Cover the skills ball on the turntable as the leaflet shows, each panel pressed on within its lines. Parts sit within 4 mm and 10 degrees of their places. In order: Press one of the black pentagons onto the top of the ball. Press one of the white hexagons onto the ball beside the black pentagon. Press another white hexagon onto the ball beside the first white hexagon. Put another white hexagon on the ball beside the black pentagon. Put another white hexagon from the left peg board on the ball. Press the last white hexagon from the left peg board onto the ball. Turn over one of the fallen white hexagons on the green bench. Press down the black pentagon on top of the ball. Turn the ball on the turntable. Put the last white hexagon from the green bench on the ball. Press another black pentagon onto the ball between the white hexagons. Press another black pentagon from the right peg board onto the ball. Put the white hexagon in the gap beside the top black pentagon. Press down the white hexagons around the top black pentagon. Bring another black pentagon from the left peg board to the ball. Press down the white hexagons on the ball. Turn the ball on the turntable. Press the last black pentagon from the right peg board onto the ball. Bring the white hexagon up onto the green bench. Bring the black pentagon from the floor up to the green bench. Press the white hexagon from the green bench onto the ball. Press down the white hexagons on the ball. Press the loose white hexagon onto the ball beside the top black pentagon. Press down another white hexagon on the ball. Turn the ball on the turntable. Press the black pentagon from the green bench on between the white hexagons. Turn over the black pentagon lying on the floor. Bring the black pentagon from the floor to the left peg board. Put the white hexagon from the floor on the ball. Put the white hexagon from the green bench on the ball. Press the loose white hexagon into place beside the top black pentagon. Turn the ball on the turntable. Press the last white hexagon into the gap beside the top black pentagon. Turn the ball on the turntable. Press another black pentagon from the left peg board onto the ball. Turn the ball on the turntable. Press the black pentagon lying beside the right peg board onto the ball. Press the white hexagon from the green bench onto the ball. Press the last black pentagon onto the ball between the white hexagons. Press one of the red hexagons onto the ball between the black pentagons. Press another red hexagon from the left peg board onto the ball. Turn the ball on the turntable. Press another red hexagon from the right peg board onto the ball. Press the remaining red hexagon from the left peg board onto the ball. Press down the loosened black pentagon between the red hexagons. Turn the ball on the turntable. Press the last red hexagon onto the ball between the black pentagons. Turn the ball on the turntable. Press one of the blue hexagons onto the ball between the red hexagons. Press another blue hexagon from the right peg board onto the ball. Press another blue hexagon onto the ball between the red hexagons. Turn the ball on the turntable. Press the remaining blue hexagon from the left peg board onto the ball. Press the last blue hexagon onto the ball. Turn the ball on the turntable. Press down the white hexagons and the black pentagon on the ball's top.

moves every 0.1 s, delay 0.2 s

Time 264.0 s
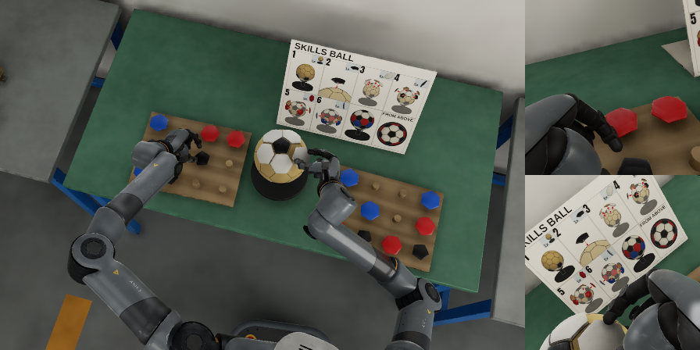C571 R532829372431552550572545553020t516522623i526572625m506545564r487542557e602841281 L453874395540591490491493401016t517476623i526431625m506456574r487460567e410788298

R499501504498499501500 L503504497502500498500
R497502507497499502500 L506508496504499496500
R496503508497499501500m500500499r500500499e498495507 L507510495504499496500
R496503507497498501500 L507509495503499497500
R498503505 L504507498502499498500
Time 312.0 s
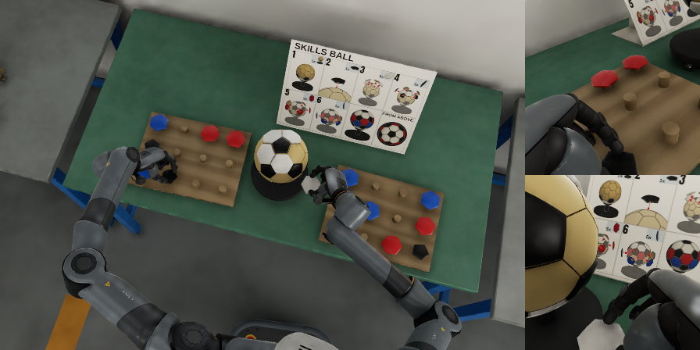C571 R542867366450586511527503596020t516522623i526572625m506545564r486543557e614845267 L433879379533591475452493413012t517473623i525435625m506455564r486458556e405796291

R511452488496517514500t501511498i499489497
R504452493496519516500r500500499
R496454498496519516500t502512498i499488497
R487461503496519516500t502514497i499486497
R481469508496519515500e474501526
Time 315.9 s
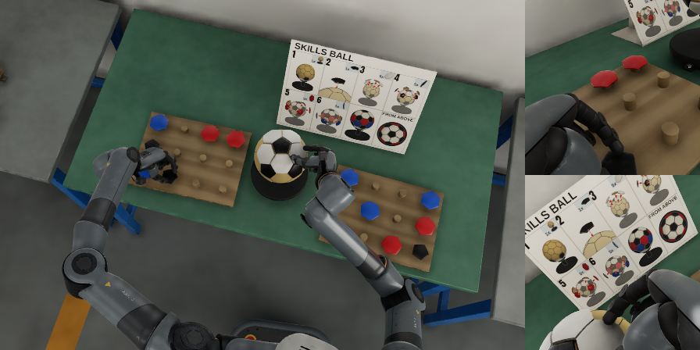C571 R529832376428553545569548554021t517520623i526571625m506544574r487540566e593845282 L433879379533591475452493413012t516473623i525435625m506455564r486458556e405796292

hold
R498502500t499497501i500504501
R499501500
R499500500i500504501
R499499500
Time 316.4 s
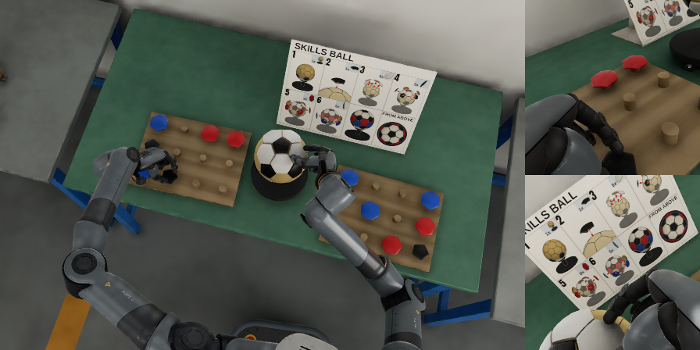C571 R529832376428553544569548554021t517520623i526572624m506544575r487541567e593845282 L433879379533591475452493413012t516473623i525435625m506455564r486458556e405796292

R500499500t499497500
R500498500i500499500
Rt499497500i500498500
hold
hold
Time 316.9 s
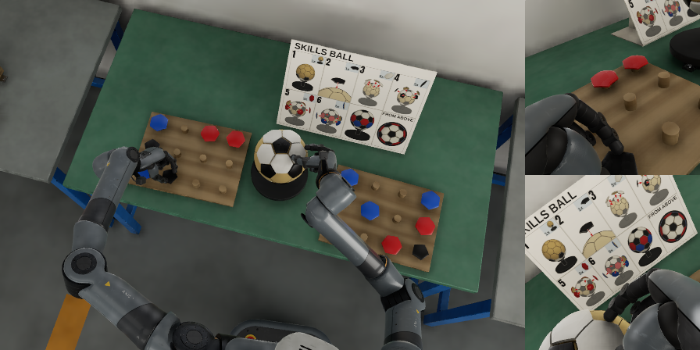C571 R530832376428554544569548554024t517519624i526576625m506544575r487541567e593845282 L433879379533591475452493413012t517473623i525435625m506455564r486458556e405796291

Rt500499500
Rt501501500
hold
Rt500502500
Rt500501500
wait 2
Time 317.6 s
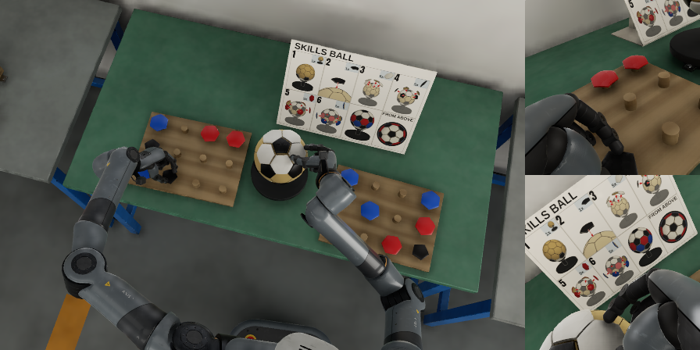C571 R529831376428554544569548554024t517519624i526574625m506544575r487541567e593845282 L433879379533591475452493413012t517473623i525435625m506455564r486458556e405796291

R501499500t500501500i500499500
R502498499
R503497499
R503496499
R504494499499499500500
R505492499499498498500
R506491499499496495500
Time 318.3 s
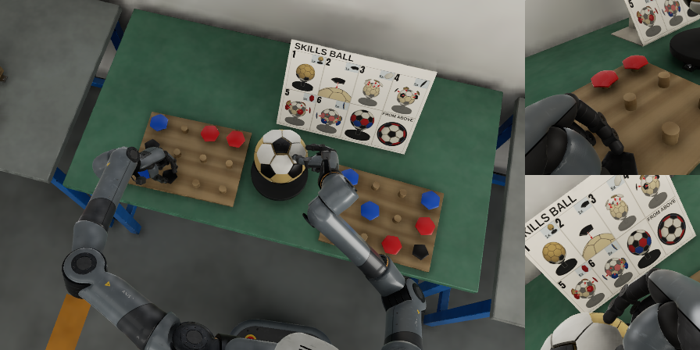C571 R531830375428554544569548554023t517519624i526573625m506544575r487541567e593845282 L433879379533591475452493413012t517473623i525435625m506455564r486458556e405796292

R506491499498494493500
R505492500497492490500
R502493500497490488500t500503500i500496500
R499497501497489488500i500496499
R497501502496490489500t500509498i499491498m500500499r500500498
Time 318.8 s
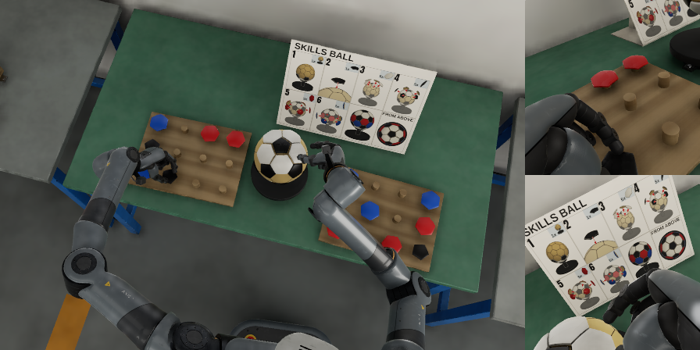C571 R534826375431564534568541560023t517519624i526573625m506544575r487541567e595840286 L433879379533591475452493413012t517473623i525435625m506455564r486458556e405796292

R496504502497491490500t500503500i500498500m500500501r500499500
R495505503498493492500t501505499i500495499m500500499r500500499
R495505502498495495500t500499501i500502501m500500501r500500501
R496504501499497497500
R498502501
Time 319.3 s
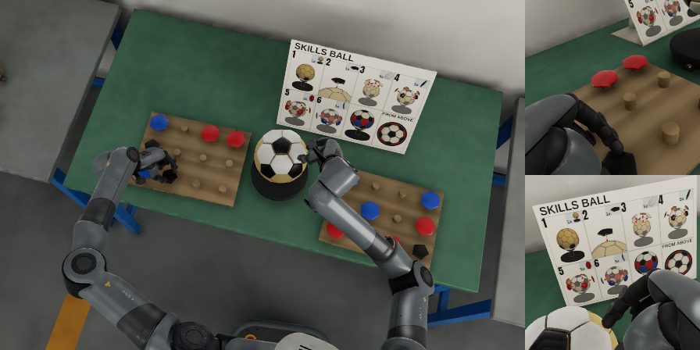C571 R532827375440578519564532569012t517526623i525566624m506544575r487540566e596833291 L433879379533591475452493413012t517473623i525435625m506455564r486458556e405796292

hold
R500500500500500500500
hold
R499501500t500501500i500499500
R498503501
R497505502
R496505502
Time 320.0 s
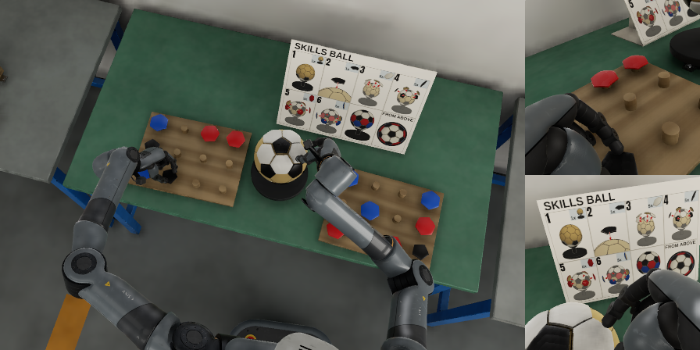C571 R531829375441579518564531570014t517525624i525568625m506544575r487540567e595832292 L433879379533591475452493413012t517473623i525435625m506455564r486458556e405796292

R496505501
R497504501
R498503501e503498500
R497504501e502498501
R497505501
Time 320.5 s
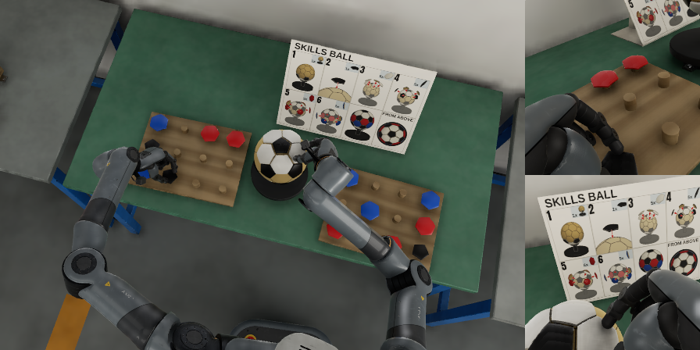C571 R530831376441579518564531570013t517526624i525566625m506544575r487540567e594833292 L433879379533591475452493413012t516473623i525435625m506455564r486458556e405796292

R496505501
R496506501499499500500
Ri500502501
hold
R495506500i500503501 L498501500
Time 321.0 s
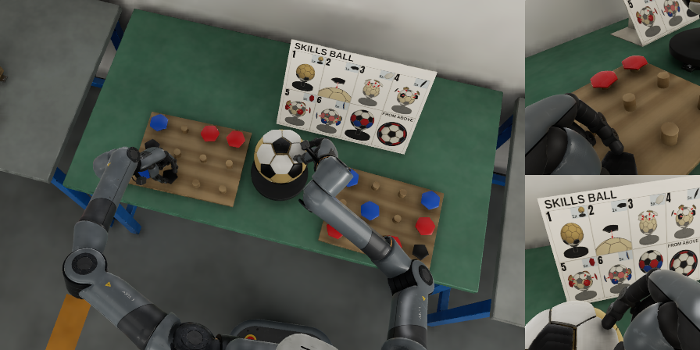C571 R530831376442579519564531571013t517525624i525566625m506544575r487540567e595832292 L433879379533591475452493413011t516473623i525435625m506455564r486458556e405796292

hold
Rt500501500 L499501501
R496504501i500502501
R498503500 L500501502
R500501500499499500500
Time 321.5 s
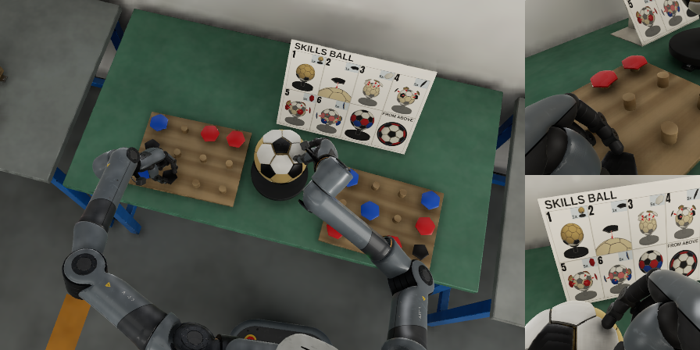C571 R530831376442579519564530570013t517526624i525566625m506544575r487540567e595832292 L433879379533591475452494413011t516473623i525435625m506455564r486458556e405796291

R501499500
R504495500499499500500
R506491501498497501500
R508490504496494501500i500499499 L500500500
R508490510495491501500t500499499i500500499
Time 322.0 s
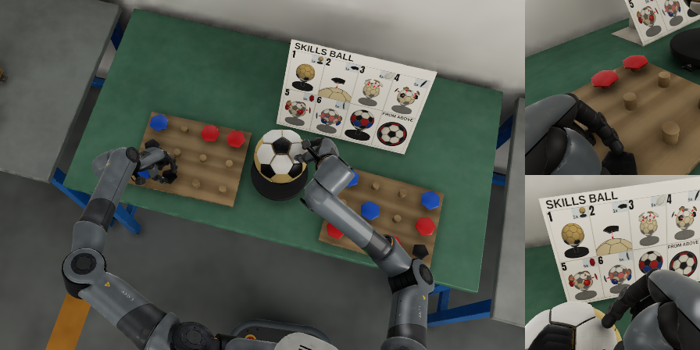C571 R531829376441579517563531571013t517526624i525568626m506544575r487540567e596832292 L433879379533591475452493413012t517473623i525435625m506455564r486458556e405796291

R506491517493487502500t500498500
R503493524491484503500
R499496529490482504500i500501500
R495500530491482504500
R491504524492484503500
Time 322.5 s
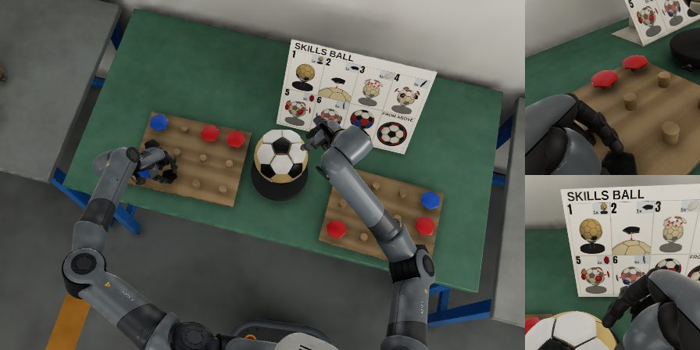C571 R534825384437577492544544579015t517525624i525568625m506544575r487540567e594823298 L433879379533591475452493413012t516473623i525435625m506455564r486458556e405796291

R491506517493486502500
R492506510495489502500
R494506506497492502500
R494507502498495501500
R495506500498497500500
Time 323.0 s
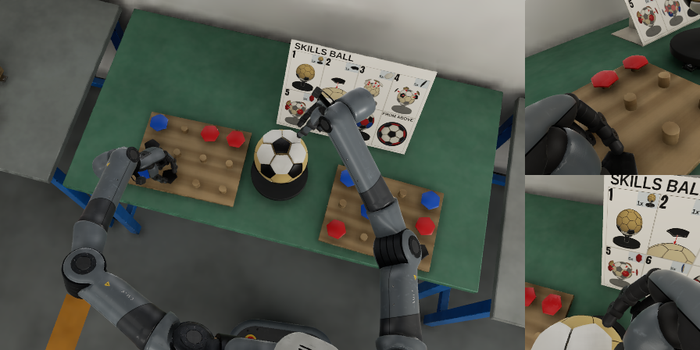C571 R530827393439571464519557580015t517524624i525568625m506544575r487540567e582807307 L433879379533591475452493413012t516473623i525435625m506455564r486458556e405796291

hold
R499501500
hold
hold
R498503499
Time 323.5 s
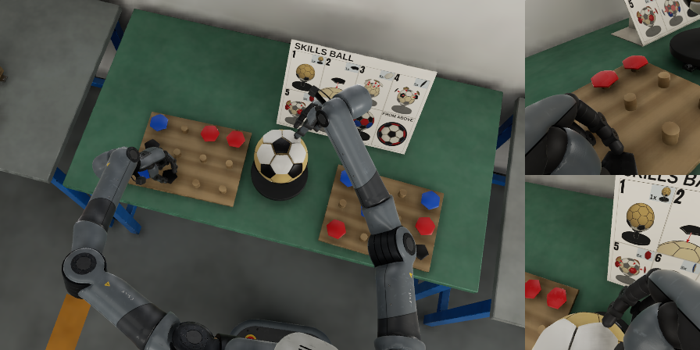C571 R528829393440570460515559580015t517524624i525568625m506544575r487540567e579804308 L433879379533591475452493413012t516473623i525435625m506455564r486458556e405796291

R496505498
R495505497
R496505498500501500500
R497504498
R498503498
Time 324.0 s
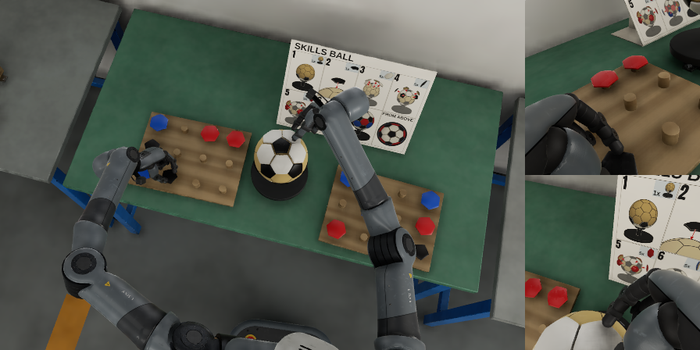C571 R526830392440570461516558580015t517524624i525568625m506544575r487540567e579806307 L433879379533591475452493413012t516473623i525435625m506455564r486458556e405796291

R498504498
R498505498
R497505498
hold
R496505498t498500499
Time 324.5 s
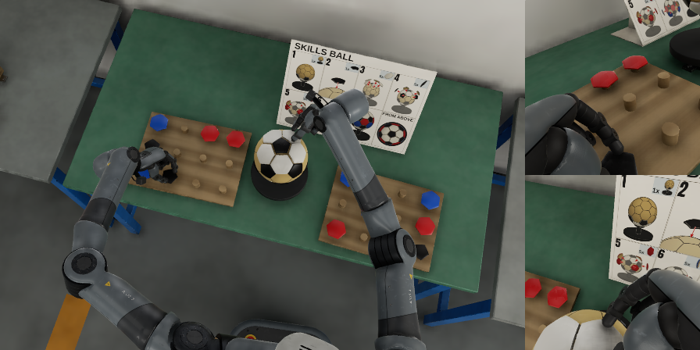C571 R526831392439569461516559579015t518525624i525568625m506544575r487540567e579807307 L433879379533591475452493413012t516473623i525435625m506455564r486458556e405796292

hold
hold
R497505498
Rt499504500i500497500m500500499
R497504498t499502500i500498500
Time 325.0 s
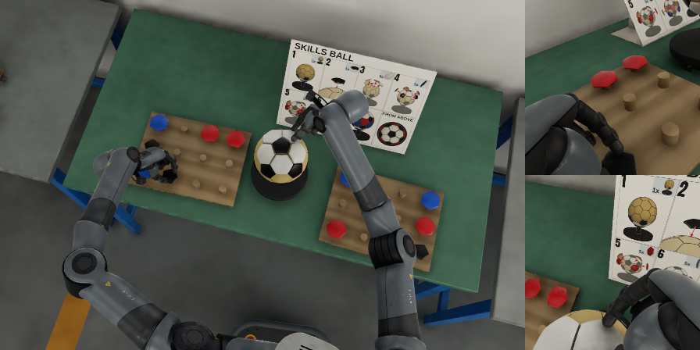C571 R526831392440570461516558580016t518524623i525568625m506544575r487540567e579807307 L433879379533591475452493413012t516473623i525435625m506455564r486458556e405796292

R498502499t499500500i500501500
R499500501t499499500i500502500
R500498502
R502494503t499499500
R504489504502500499500
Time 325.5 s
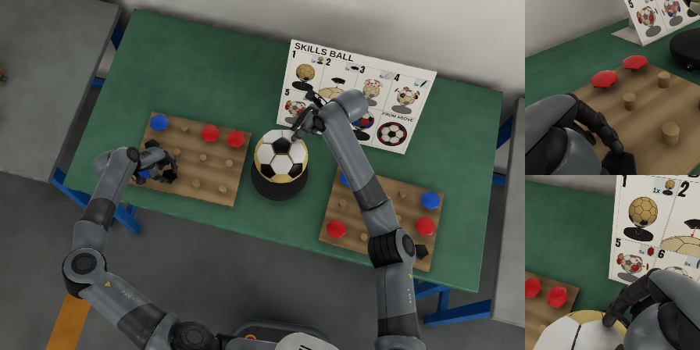C571 R526831392440570461516559579016t517524623i526569625m506544574r487540567e579807307 L433879379533591475452493413011t516473623i525435625m506455564r486458556e405796291

R506484504505501497500
R505480501509502494500
R504480495513502492500
R500482488516503490500t501501500i500498500
R496485479519504489500t501504500i500496499r500500499e525520491
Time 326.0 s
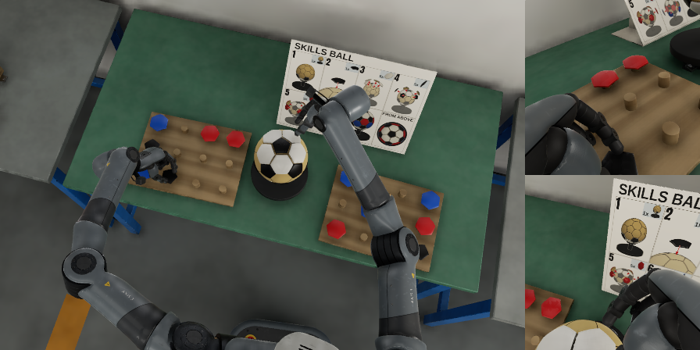C571 R528823394444577469521549585017t516523623i526570625m506544574r487540567e580805307 L433879379533591475452493413012t517473623i525435625m506455564r486458556e405796291

R493488472520504488500t500501500i500499500r500499500
R490492467521503487500t500505499i499496499r500500499
R487497464521503487500t500499500i500502500r500500501
R485502463520504487500t501504499i500496499r500500499
R484506463520504487500t500498501i500502501r500500501
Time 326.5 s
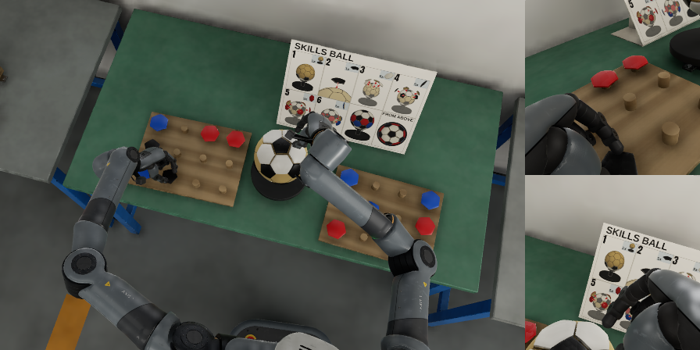C571 R526817381463593506534508594012t517527623i525566624m506544574r487540566e593816302 L433879379533591475452493413011t516473623i525435625m506455564r486458556e405796291

R485510467521504487500
R486514472520504487500
R488516480518503488500e500502499
R490516487516503490500e499500500
R493515494514502491500
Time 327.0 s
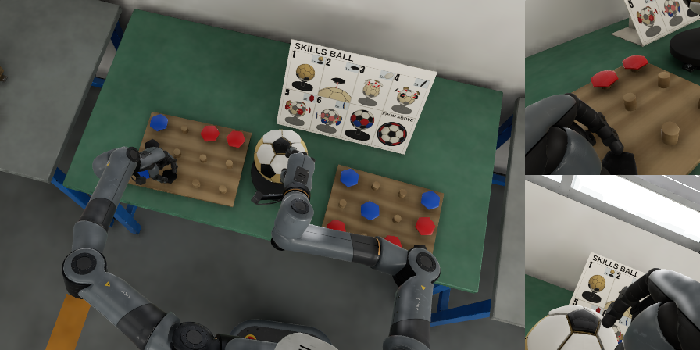C571 R519822364487589544538463585015t517525624i525568625m506544574r487540567e597823297 L433879379533591475452493413011t516473623i525435625m506455564r486458556e405796291

R496515500511502493500 L500501500
R498513504506501496500
R499511505503500498500
hold
R500502501
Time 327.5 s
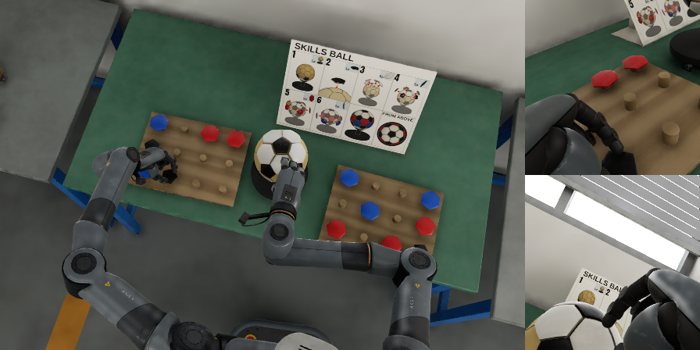C571 R517829363499579562534442574015t517525624i525568625m506544574r487540567e596823297 L433879379533591475452493413011t516473623i525435625m506455564r486458556e405796292

hold
hold
R500501503
R501502505
R501503506
R501503505
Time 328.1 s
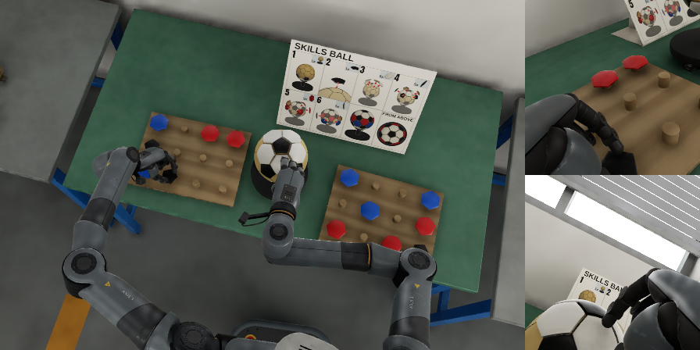C571 R517830364499578562534442574015t517525624i525568625m506544574r487540567e596824297 L433879379533591475452493413011t516473623i525435625m506455564r486458556e405796292

R500502503
R500503503
R500504503
R500505504i500501500
R500506504
